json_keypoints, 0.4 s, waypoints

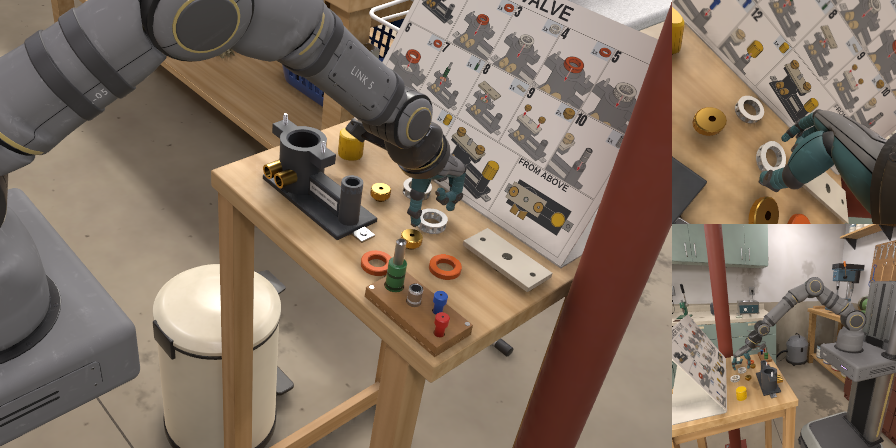R 621 -83 22, 0 0 -100, 100 -5 0, 33, tips 13 8 104, 13 71 105, 5 37 62. Base. Camera -52 -610 644, 54 57 -62, 77 -64 7
{"arm": {"points": [620.4, -82.9, 142.4, 594.4, -81.7, 22.3, 647.6, -84.5, 22.5], "thumb": [13.0, 7.9, 104.2], "index": [12.6, 70.8, 105.2], "middle": [5.0, 36.8, 62.1]}, "base": [0.0, 0.0, 0.000]}

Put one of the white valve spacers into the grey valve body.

{"arm": {"points": [620.0, -83.1, 135.2, 597.1, -82.1, 15.1, 644.1, -84.6, 15.3], "thumb": [13.0, 13.9, 104.2], "index": [12.6, 64.8, 105.2], "middle": [5.0, 36.8, 62.2]}}
